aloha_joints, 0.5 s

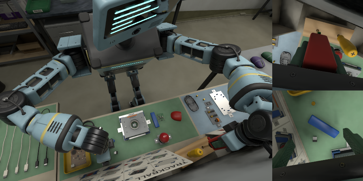R joints 138 41 -103 101 -80 84 -30, 528 -197 72, 0 0 -100, -100 1 0, 107. L joints 145 25 -100 53 108 -101 36, 651 244 214, 0 -2 -100, 13 -99 2, 42. Torso joints 308. Base. Camera 639 -105 727, -50 17 -85, 29 96 3
[2.538, 0.430, -1.752, 0.925, 1.878, -1.762, 0.624, 0.38, 2.415, 0.707, -1.804, 1.770, -1.390, 1.466, -0.528, 0.97, 0.308, 0.000, 0.000, 0.000]

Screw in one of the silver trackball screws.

[2.611, 0.409, -1.756, 0.957, 1.929, -1.806, 0.675, 0.26, 2.415, 0.709, -1.804, 1.773, -1.390, 1.466, -0.527, 0.97, 0.308, 0.000, 0.000, 0.000]
